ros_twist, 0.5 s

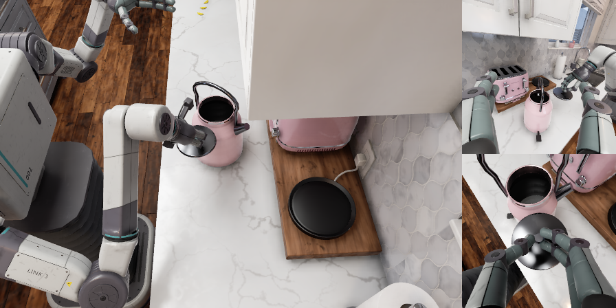R 520 22 236, 31 48 -82, 83 -55 -1, 7, tips 0 -14 145, 12 10 146, -12 9 147. L 418 308 411, 78 -62 -7, -62 -78 4, 126, tips 0 75 145, 12 -74 147, -12 -74 147. Camera 592 -556 969, 3 57 -82, 100 -5 0

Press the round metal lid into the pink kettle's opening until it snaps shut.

right_twist: {linear: {x: 0.000, y: 0.073, z: 0.020}, angular: {x: 0.01, y: 0.01, z: -0.07}}
right_gripper: {position: 0.000}
right_thumb: {thumb_x: 0.000, thumb_y: 0.000, thumb_z: 0.000}
right_index: {index_x: 0.000, index_y: 0.000, index_z: 0.000}
right_middle: {middle_x: 0.000, middle_y: 0.000, middle_z: 0.000}
left_twist: {linear: {x: 0.000, y: 0.000, z: 0.000}, angular: {x: 0.00, y: 0.00, z: 0.00}}
left_gripper: {position: 0.126}
left_thumb: {thumb_x: 0.000, thumb_y: 0.000, thumb_z: 0.000}
left_index: {index_x: 0.000, index_y: 0.000, index_z: 0.000}
left_middle: {middle_x: 0.000, middle_y: 0.000, middle_z: 0.000}
